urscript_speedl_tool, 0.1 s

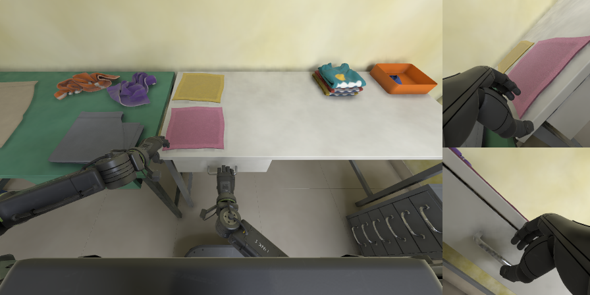R 1 604 290, -2 77 64, -3 -64 77, 35, tips 13 16 105, 18 63 105, 3 63 105, -11 64 102, -23 66 92. L -202 485 323, 7 95 30, -20 31 -93, 43, tips 12 -11 104, 18 -67 105, 3 -67 105, -11 -67 102, -23 -69 92. Base. Head 0 54. Camera 1331, 0 81 58, 100 0 0

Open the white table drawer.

speedl(in_tool([0.002, 0.002, 0.047, 0.00, 0.00, 0.00]), a=5) # right
rq_move(145) # right
set_thumb([0.000, 0.000, 0.000]) # right
set_index([0.000, 0.000, 0.000]) # right
set_middle([0.000, 0.000, 0.000]) # right
set_ring([0.000, 0.000, 0.000]) # right
set_little([0.000, 0.000, 0.000]) # right
speedl(in_tool([0.000, 0.000, 0.000, 0.00, 0.00, 0.00]), a=5) # left
rq_move(118) # left
set_thumb([0.000, 0.000, 0.000]) # left
set_index([0.000, 0.000, 0.000]) # left
set_middle([0.000, 0.000, 0.000]) # left
set_ring([0.000, 0.000, 0.000]) # left
set_little([0.000, 0.000, 0.000]) # left
set_base([0.000, 0.000, 0.00])
set_head([0.00, 0.00])
